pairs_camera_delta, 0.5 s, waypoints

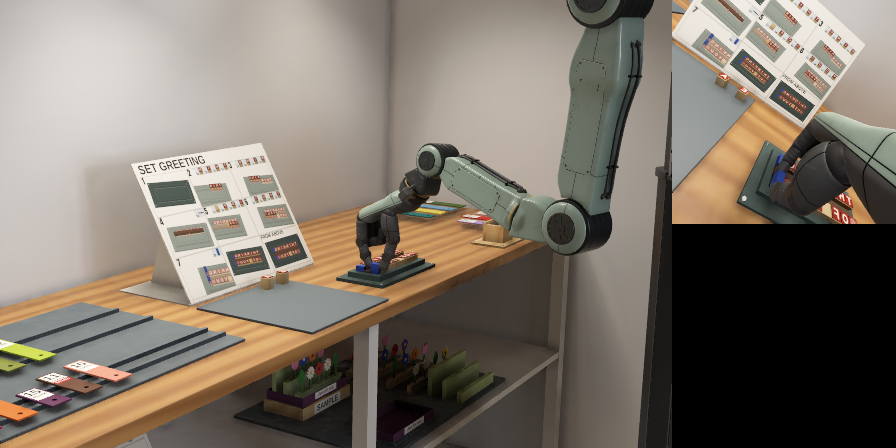R 85 78 2209, -5 97 23, -79 -17 58, 6, tips 19 38 149, 21 74 150, 8 53 78, -14 51 70. Base. Camera 1419, 1 -98 -20

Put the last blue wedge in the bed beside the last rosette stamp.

position x=+0 y=+1 z=+0 rotation rx=+0.3 ry=-0.1 rz=+0.3 grip=+4 thumb thumb_x=+1 thumb_y=-3 thumb_z=+0 index index_x=+0 index_y=+3 index_z=+0 middle middle_x=+0 middle_y=+0 middle_z=+0 ring ring_x=+0 ring_y=+0 ring_z=+0 | base forward=+0 left=+0 turn_left=+0.0
